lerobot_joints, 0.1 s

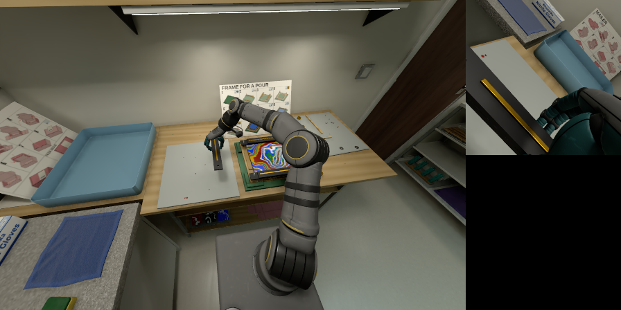R joints 28 46 53 76 2 64 -79, 523 152 136, 0 1 -100, -2 100 1, 32, tips 13 16 104, 18 61 105, 5 61 105. Torso joints 583. Base. Head -9 49. Camera 17 147 653, 65 -10 -75, -15 -99 0
{"j1.pos": 27.8, "j2.pos": 45.8, "j3.pos": 53.3, "j4.pos": 75.9, "j5.pos": 1.5, "j6.pos": 63.7, "j7.pos": -79.0, "grip.pos": 39, "thumb_x.pos": 13.4, "thumb_y.pos": 16.3, "thumb_z.pos": 104.2, "index_x.pos": 18.4, "index_y.pos": 60.6, "index_z.pos": 104.8, "middle_x.pos": 4.5, "middle_y.pos": 60.9, "middle_z.pos": 105.3, "t1.pos": 583.5, "forward.pos": 0.0, "left.pos": 0.0, "turn_left.pos": 0.0, "pan.pos": -8.6, "tilt.pos": 48.7}

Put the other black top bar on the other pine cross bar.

{"j1.pos": 37.7, "j2.pos": 46.7, "j3.pos": 52.8, "j4.pos": 75.0, "j5.pos": 1.8, "j6.pos": 70.3, "j7.pos": -87.7, "grip.pos": 21, "thumb_x.pos": 13.6, "thumb_y.pos": 25.5, "thumb_z.pos": 102.6, "index_x.pos": 18.1, "index_y.pos": 55.5, "index_z.pos": 103.7, "middle_x.pos": 4.6, "middle_y.pos": 56.3, "middle_z.pos": 104.2, "t1.pos": 583.5, "forward.pos": 0.0, "left.pos": 0.1, "turn_left.pos": 0.0, "pan.pos": -8.5, "tilt.pos": 48.6}
